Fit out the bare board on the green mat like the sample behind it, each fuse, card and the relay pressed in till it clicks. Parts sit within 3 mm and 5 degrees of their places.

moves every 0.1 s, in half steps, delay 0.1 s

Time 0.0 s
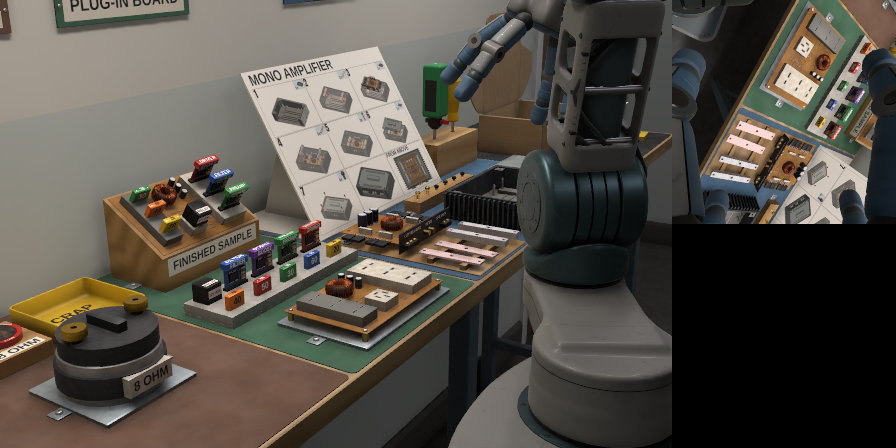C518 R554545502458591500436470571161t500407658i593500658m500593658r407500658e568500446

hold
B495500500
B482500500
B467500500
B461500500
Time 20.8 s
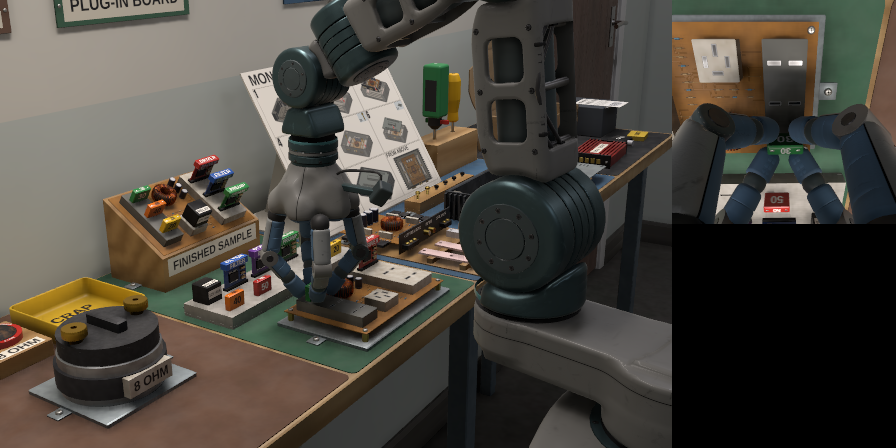C518 R493598485498600500402498482020t500481655i519500656m500520656r481500656e544499445

R495466503502500499500
R478462514t500501500
R458468531t500495500i505500500m500505500r494500501
R439480546t500494501i507500501m500506501r493500501
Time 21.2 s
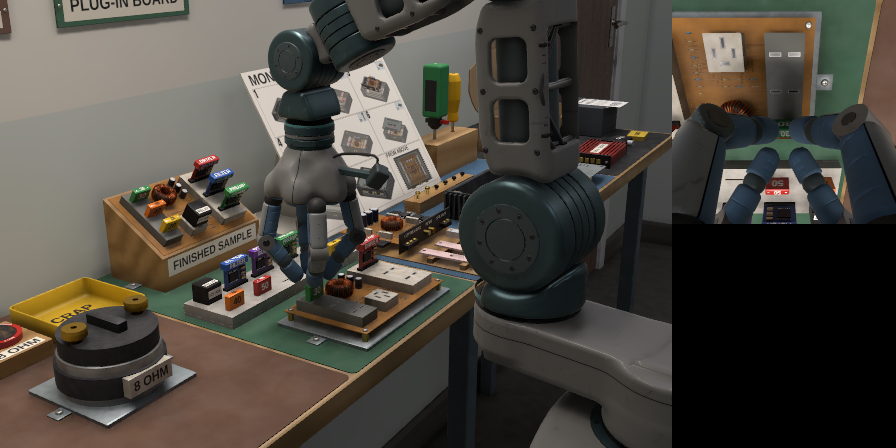C518 R490591487498600501402499482020t500481655i519500656m500520656r481500655e542499446

R427492555t500493501m500506501r493500501
R424498557500500500500t500496501i504500501m500504501r496500501
R427502555500500500500t500498501
R443508541t500499501i502500501
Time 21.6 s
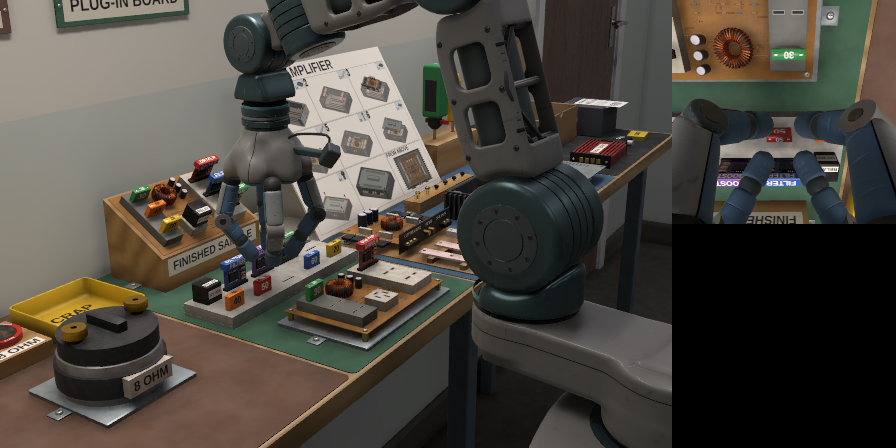C518 R475589499499600500402499482034t500474656i526500657m500526657r473500657e527504457

R461512529
R480506514
hold
hold
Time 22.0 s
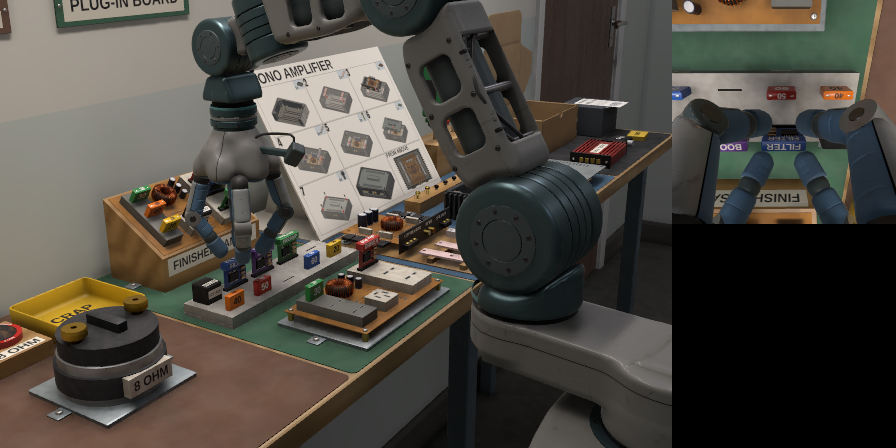C518 R468591504499600500402499482035t500473657i527500658m500527657r473500657e523507460

hold
R492508507
R484516512
R485522511
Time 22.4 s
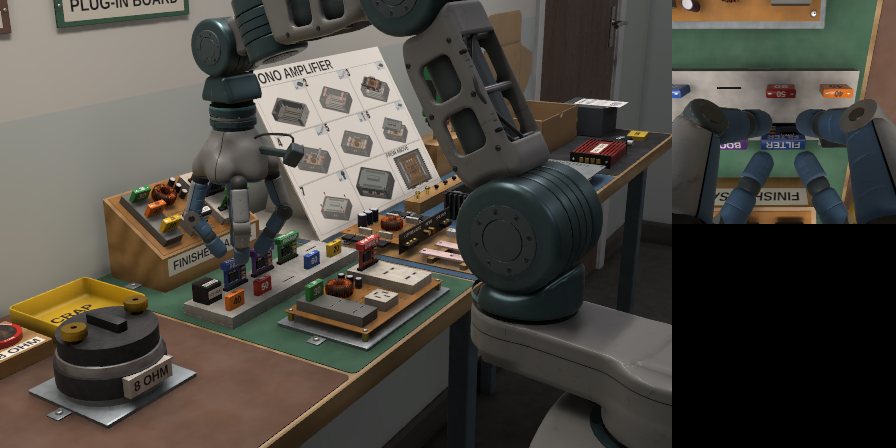C518 R467592505499600500402499482035t500473657i527500658m500527657r473500657e521508462

R493522504
R498516501
R500512500
hold
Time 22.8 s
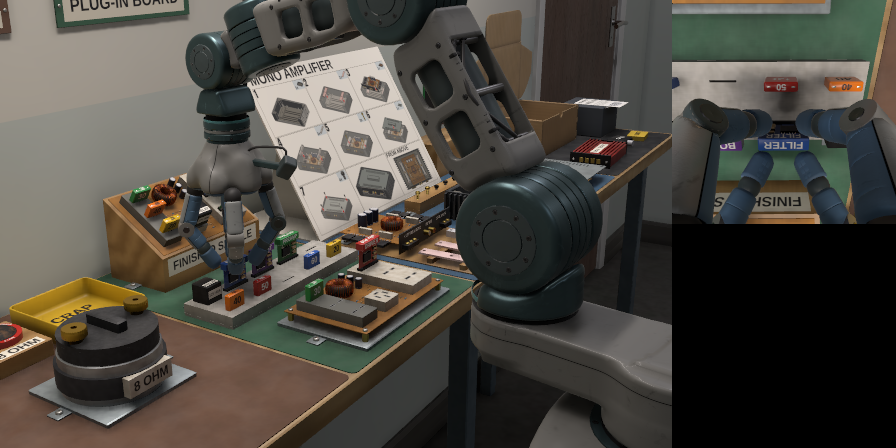C518 R465596506499600500402499482035t500473657i527500658m500527657r473500657e520510463

hold
hold
Rt500511500i488500500m500490501r511500501
hold
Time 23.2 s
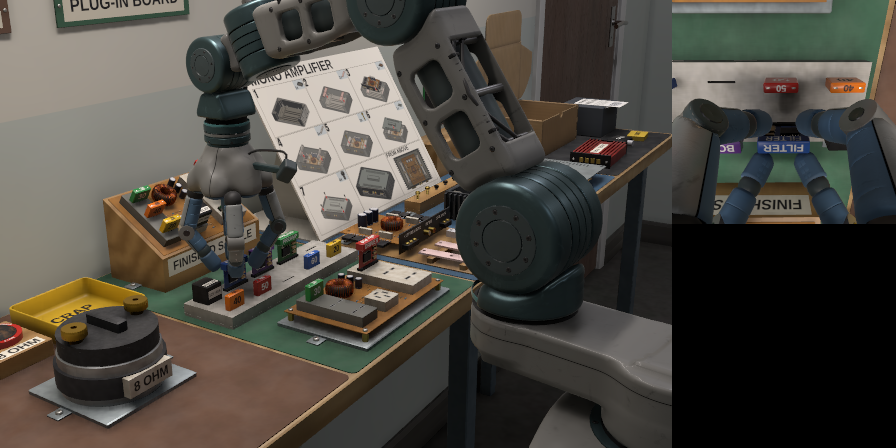C518 R465596506499600500402499482025t500478658i522500658m500523658r478500658e520510463

Rt500503499i494500498m500496499r505500499
Rt500512493i479500488m500480488r520500488
Rt500524484i464500473m500463473r537500473
Rt500531479i456500464m500456464r544500464
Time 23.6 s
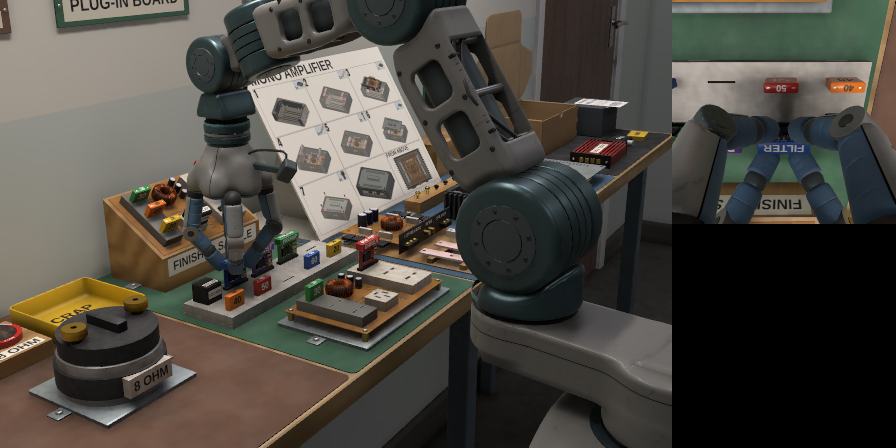C518 R465596506499600500402499482016t500483655i517500656m500517656r483500656e520510463

R500490500t500529480r542500465
R500472500t500528481i458500465
R504452500
R512438500m500459466
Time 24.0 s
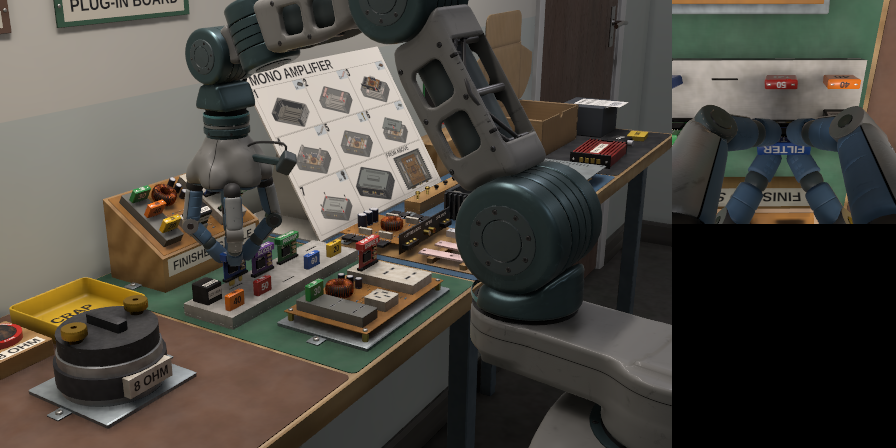C518 R466589506499600500402499482015t500483655i516500656m500517655r483500656e521509462

R531434501499500498500
R557436503
R581448501500500500500
R595466502
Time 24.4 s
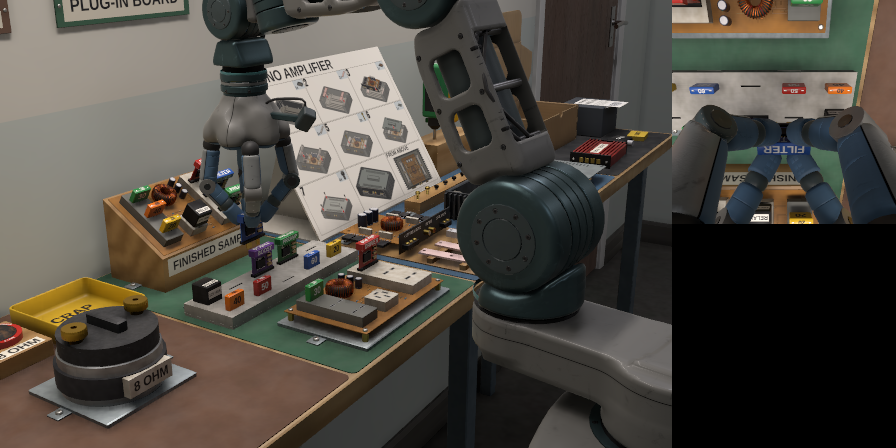C518 R476578506499600500402499482015t500483655i516500656m500517655r483500656e531503458

R599482501498500501500
R600494503498500501500
R603502504499500503500
R602510502
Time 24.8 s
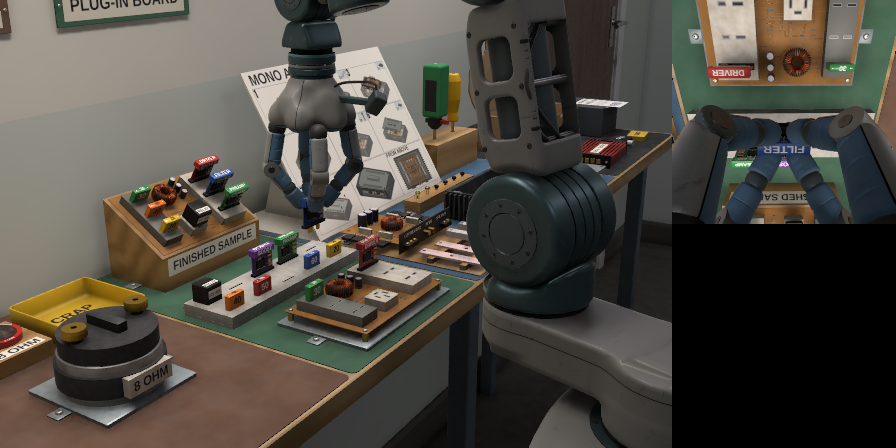C518 R498576506497600500402497481015t500483655i516500656m500517655r483500656e546499452

R595524502
R584542503
R563552501
R535552501500500500500
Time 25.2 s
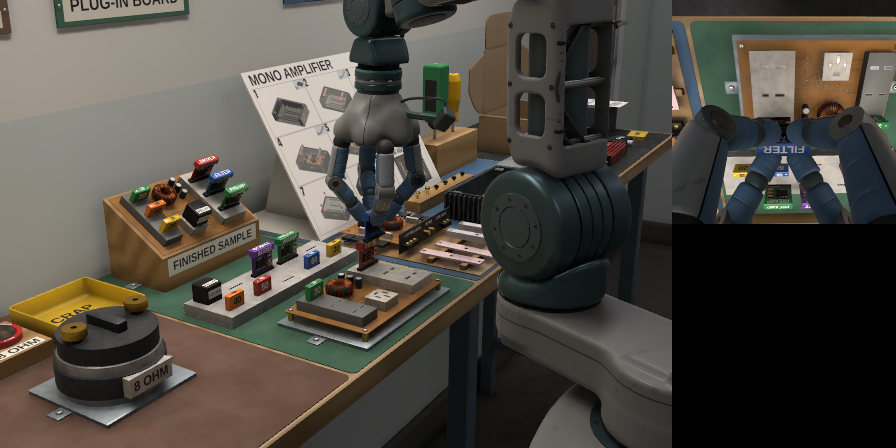C518 R516584506497600500402497481015t500483655i516500656m500517655r483500656e556498448

R513538499
R503518501
hold
hold
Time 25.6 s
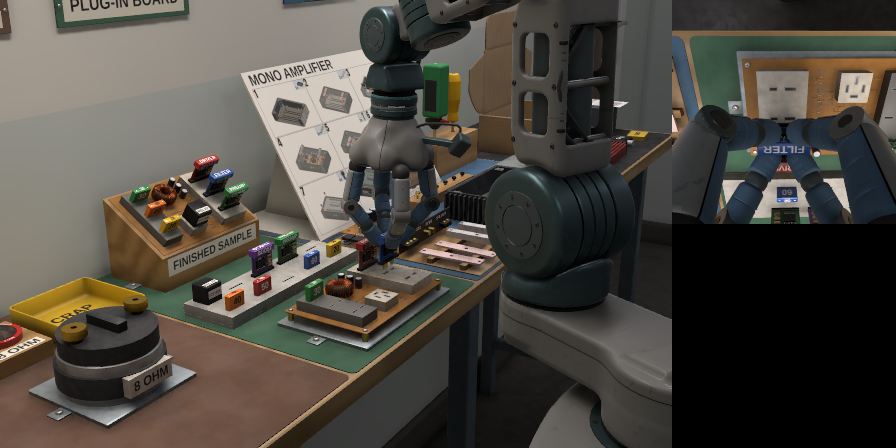C518 R517589506496600500402497481015t500483655i516500656m500517655r483500656e556498449

hold
R502500499
R502504499
R502508499
R500510500
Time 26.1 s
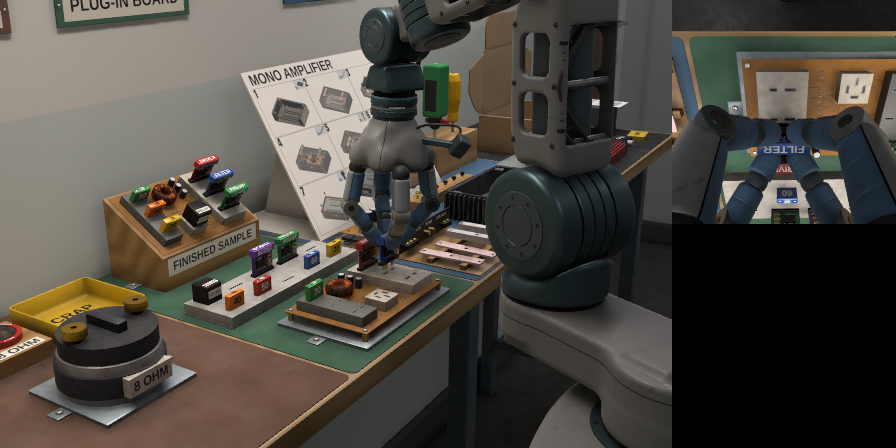C518 R518590506497600500402497481015t500483655i516500656m500517655r483500656e556498449

R501510502
R500510500
R500512500
R500514500
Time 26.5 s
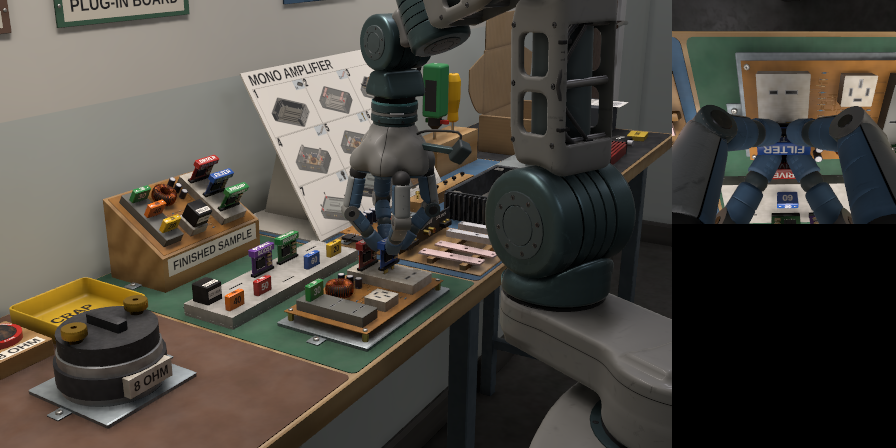C518 R518591506496600500402496481015t500483655i516500656m500517655r483500656e556498450

R500518500t500527482i458499465m500458465r541499465
R500520500
R500522500
R500524500
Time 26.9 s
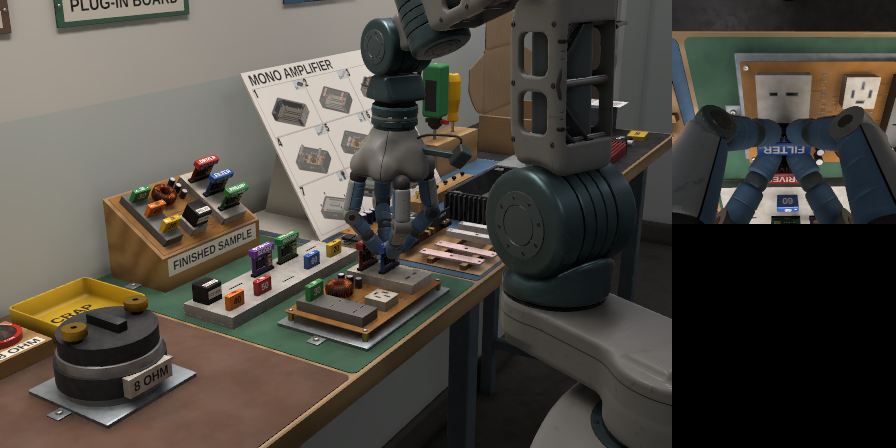C518 R518593506496600500402496481015t500484655i516500655m500517655r483500655e555498451

hold
R502514499
R502508499
R502504499
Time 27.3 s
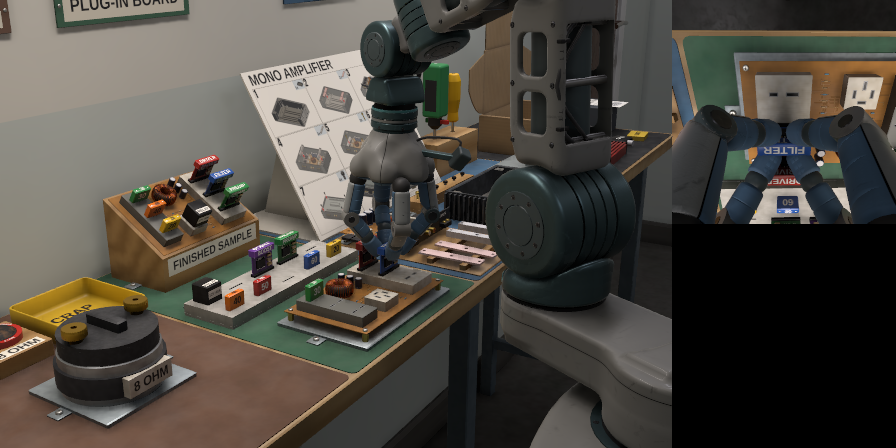C518 R518593506496600500402497481015t500484654i516500655m500517655r483500655e555498451

R500500500
R500496500
R500494500
hold
hold
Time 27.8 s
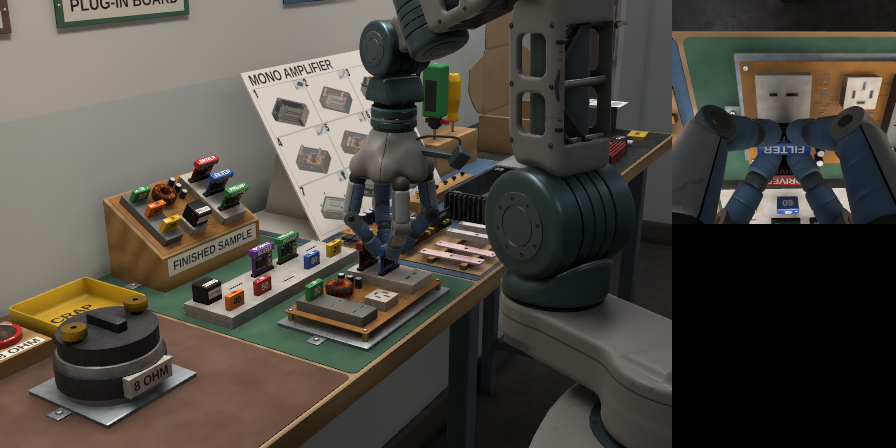C518 R518593506497600500402497481015t500483655i516500655m500517655r483500655e555499451

R500500500
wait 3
Rt500518490i472500482m500472482r528500482
Rt500503499i495500498m500495498r505500498
Rt500498500i502500500m500502500r498500500
Rt500497500i503500500m500503500r497500500
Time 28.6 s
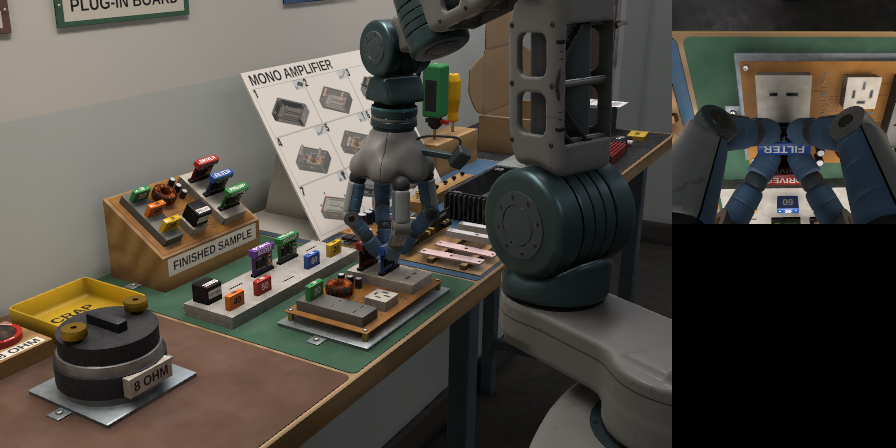C518 R518593506497600500402497481020t500481655i519500656m500520656r481500656e555498451

Rt500497499i503500499m500503499r497500499
hold
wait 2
R500492500
R500476500
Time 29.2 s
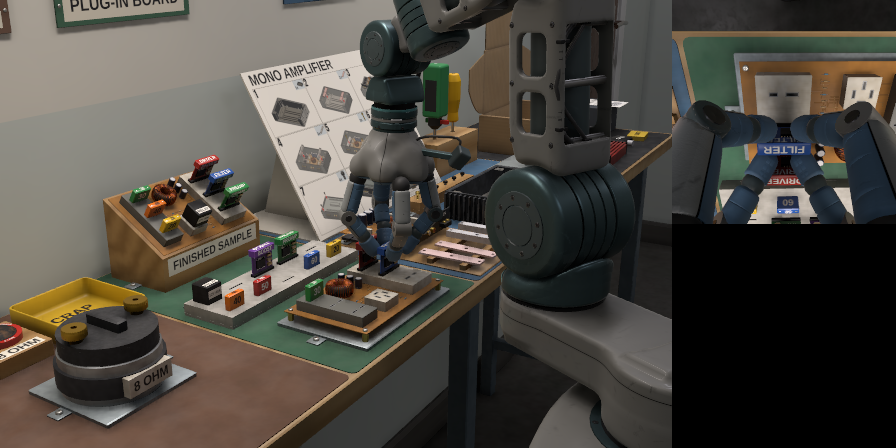C518 R518592506497600500402497481025t500479654i521500655m500522655r478500655e555498450

R493464495
R469464485i502500500m500501500r499500500
R441472473499500498500t500495502i502500501m500502501r498500501
R420486464t500505498i487500494m500487494r513500494
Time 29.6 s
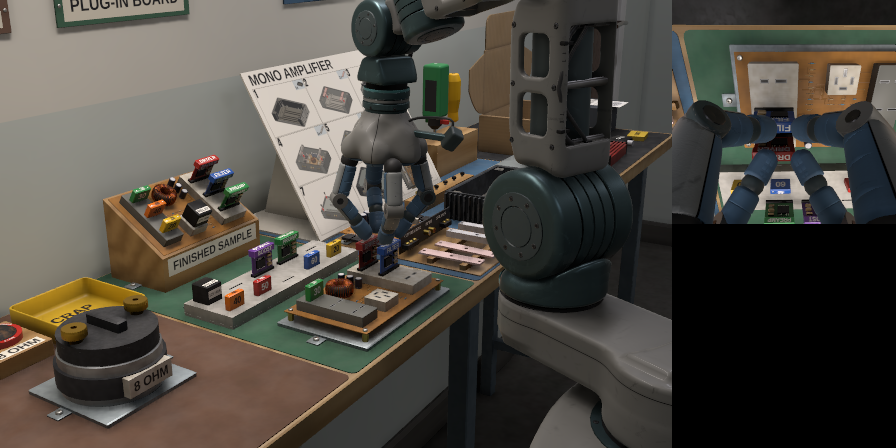C518 R511585503497600500402497481026t500477655i522500656m500523656r478500656e554498448

R408496460t500497502i500500501m500500501r500500501
R405500457499500498500t500511496i483500492m500483492r517500492
R405502457t500497502i503500502m500503502r497500502
R406506459502500499500t500509496i486500493m500486493r514500493
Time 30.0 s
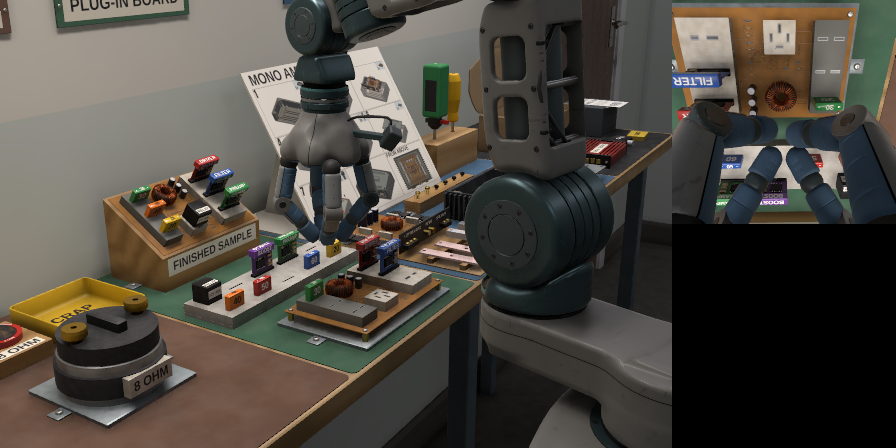C518 R491585495498600500402498482011t500482654i512500652m500513652r488500652e543499448

R408514460t500493504i512500506m500512506r488500506
R413528459500500500500i512500505m500511505
R429540467
R454544480500500500500t500498501
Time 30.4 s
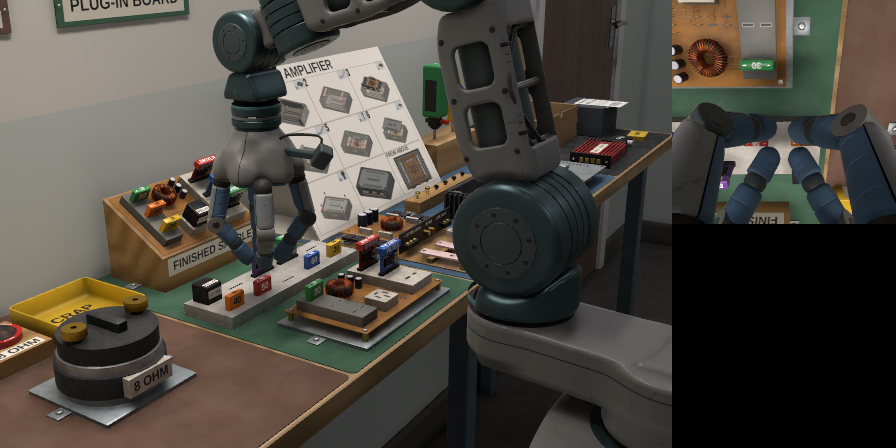C518 R472591486500600500402500482028t500476658i523500657m500523657r477500657e530501449

R479538491
R495520498r499500500
R500506500
hold
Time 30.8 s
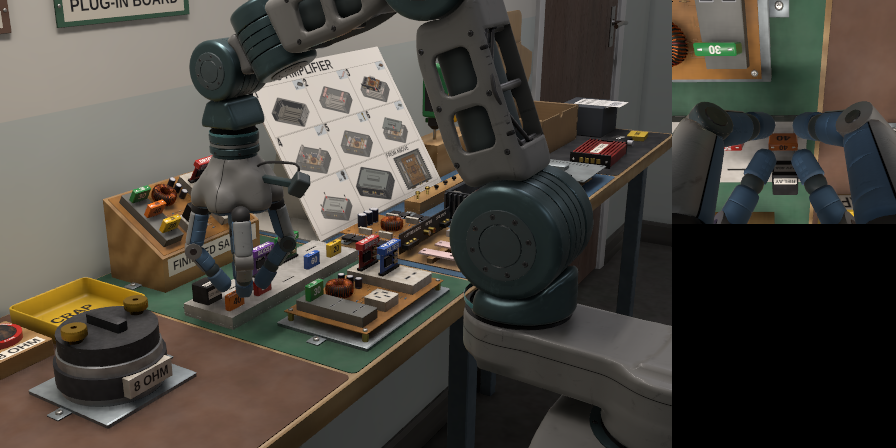C518 R470595486499600500402499482029t500476658i524500657m500523657r476500658e527503450

hold
R489508509
R478518514
R482526513
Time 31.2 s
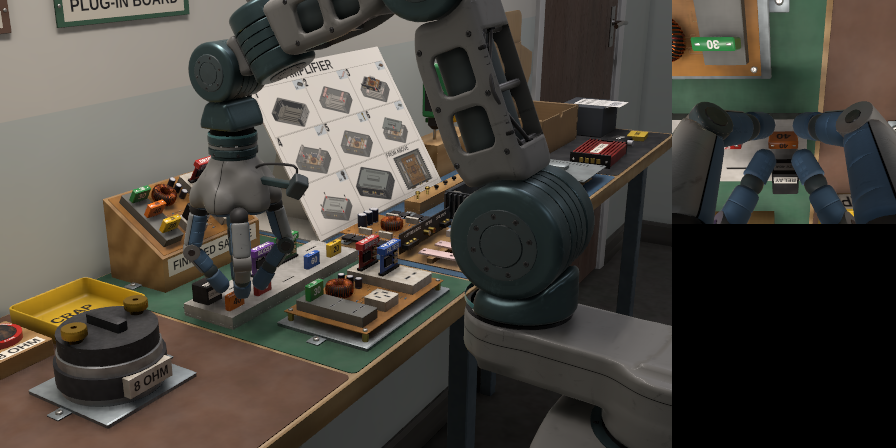C518 R468597487499600500402499482029t500476658i524500657m500523657r476500658e524504451

R491524505
R498516501
R500510500
R500506500
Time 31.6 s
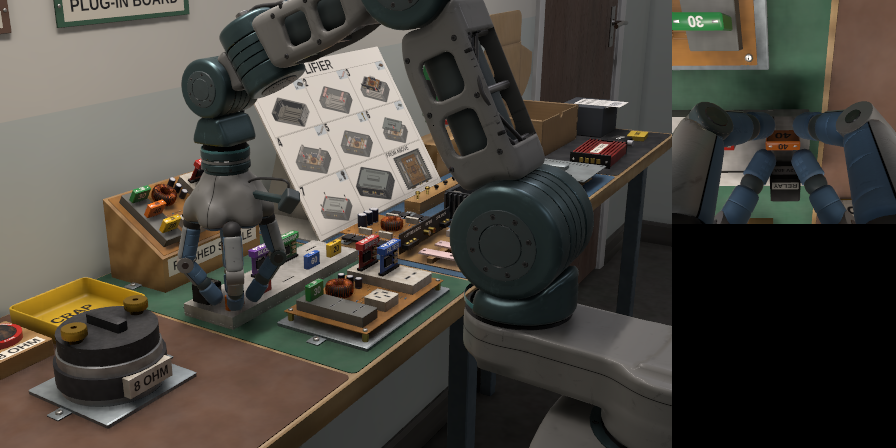C518 R467601488499600500402499482029t500476658i524500657m500523657r476500658e522505453

hold
hold
Rt500505500i495500500m500496500r505500500
Ri491500500
Rt500506500i496500500m500496500r505500500
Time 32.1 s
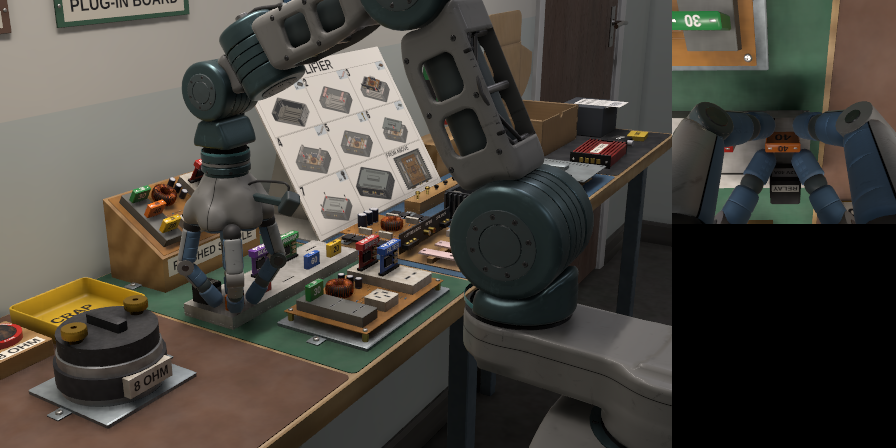C518 R467601488499600500402499482023t500480658i520500657m500521657r479500658e522505453

Rt500506500i495500500m500496500r505500500
Rm500496500r505500500
Rt500502499i499500499m500499499r502500499
Rt500513493i482500490m500482490r519500489
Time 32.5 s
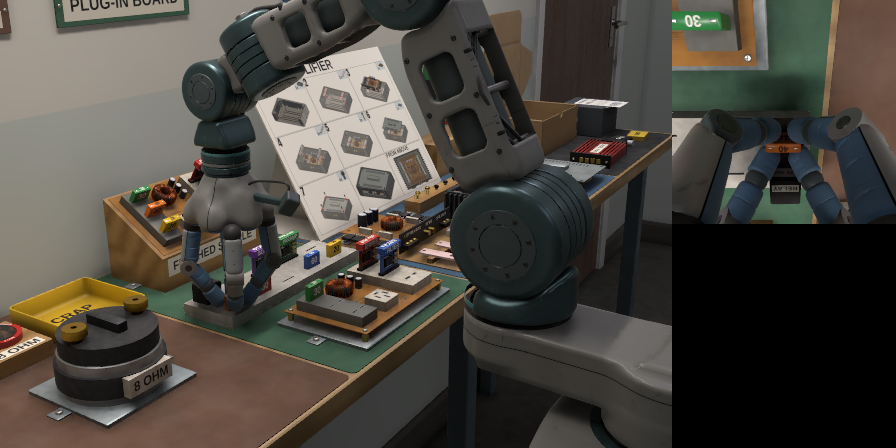C518 R467601488499600500402499482017t500483658i517500658m500519658r482500658e522505453

Rt500523486i468500478m500467478r533500477
R500496500t500525483i464500473m500464474r537500472
R500480500t500526482i463500471m500463472r539500470
R503464501t500527481i461500469m500461469r541500467
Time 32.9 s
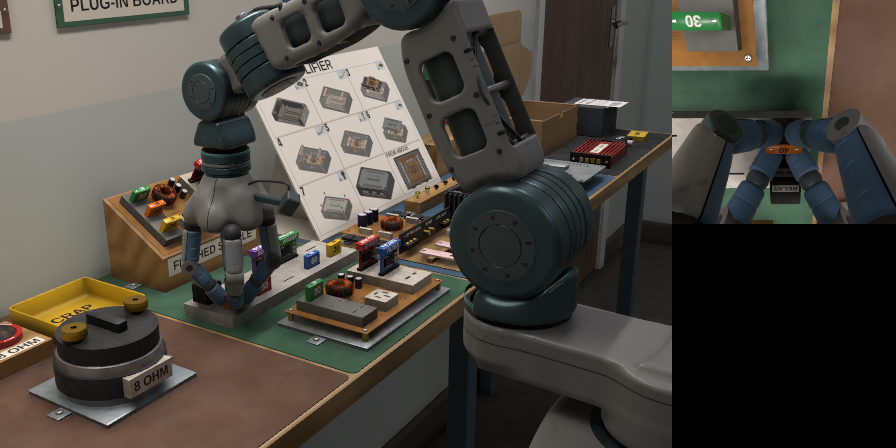C518 R467601488499600500402499482011t500486656i514500656m500516656r484500656e522505452

R511448499t500529479i459500465m500459465r543500463
R524442493t500529478i459500464m500458464
R550448488r543500462
R575462483
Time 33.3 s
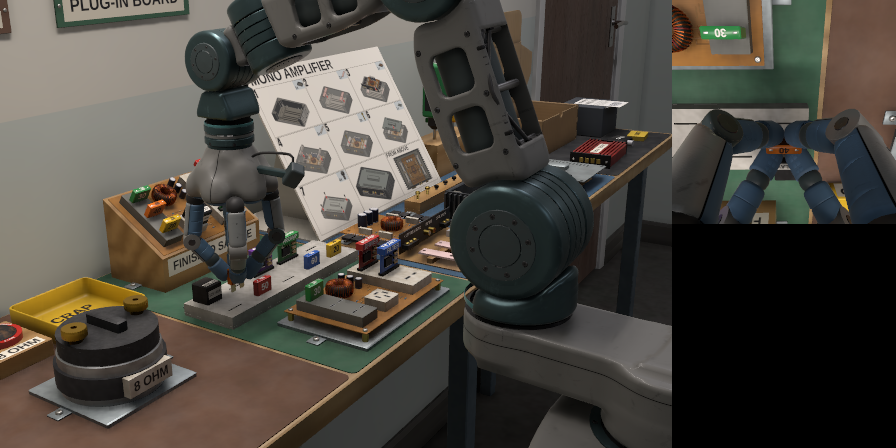C518 R471590487499600500402499482010t500486656i514500656m500515656r485500656e530501448

R589478480
R591494479500498500500
R589510480
R583522481
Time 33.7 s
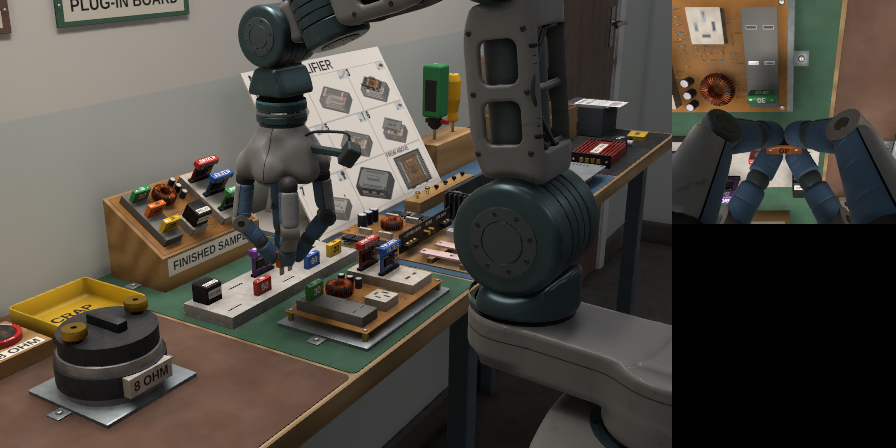C518 R491587482498600501402498481010t500486656i514500656m500515656r485500656e547498440

R557534487
R527536492
R510524497
hold
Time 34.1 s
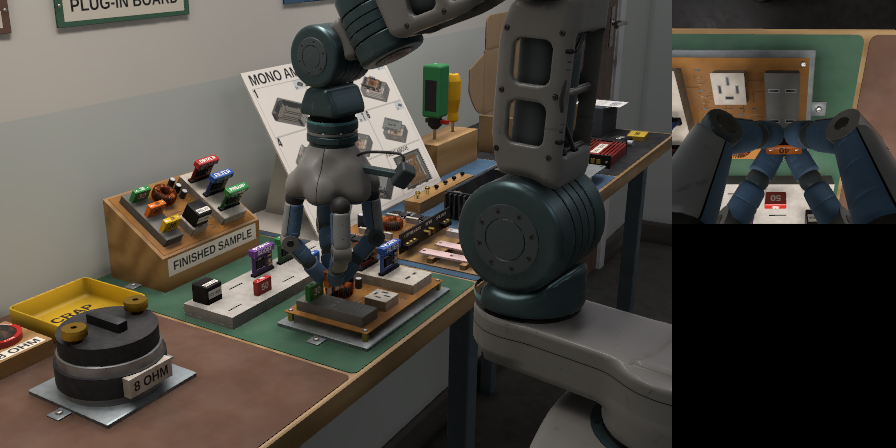C518 R499593480499600500402499481010t500486656i514500656m500515656r485500656e552498438

hold
hold
hold
R500504500
R498506501
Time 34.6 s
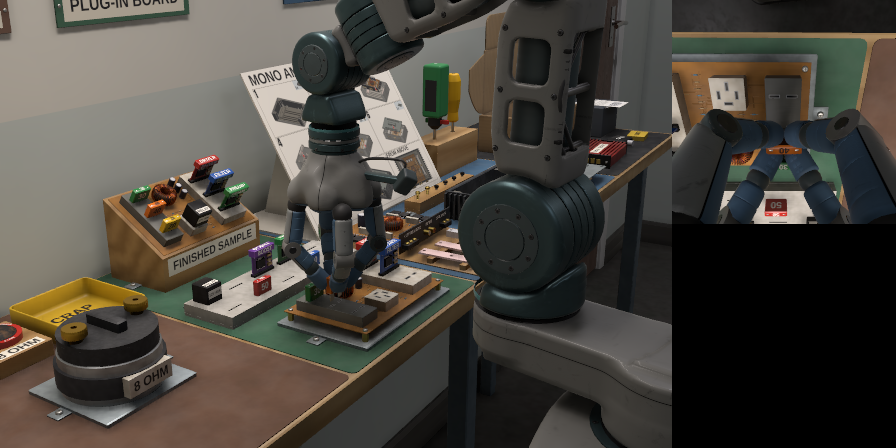C518 R500593480499600500402499481010t500486656i514500656m500515656r485500656e551498439

R498508501
R500508500
R502510499
R500510500
